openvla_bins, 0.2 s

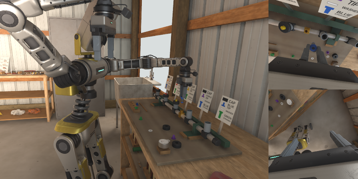R -101 -116 609, -2 97 23, -20 23 -95, 110. L 300 38 1099, -3 97 23, 23 24 -94, 24. Base. Camera 499, 2 -97 -23

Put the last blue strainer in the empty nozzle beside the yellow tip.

128 128 128 128 128 128 255 148 135 109 128 128 128 46 128 128 128
